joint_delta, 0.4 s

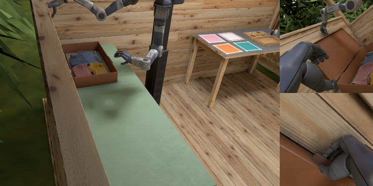R joints 15 66 1 54 4 -68 -6, 743 -363 503, 25 -5 -97, 95 -17 25, 12, tips 15 32 124, 21 59 126, 3 60 126, -12 61 122, -28 56 109. L joints 50 7 -12 83 88 -103 -91, 410 194 322, 32 -70 -64, -27 58 -77, 55, tips 15 -12 124, 21 -82 125, 4 -82 125, -12 -82 121, -27 -81 111. Torso joints 828. Base. Camera 1227 1591 1165, -49 -66 -58, -83 54 9

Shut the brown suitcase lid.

R502472503559504474499488t502518494i500491497m501495498r500496499l500500500 L500499500501500500500501t500500500i500500500m500500500r499500500l499497498 B500500500
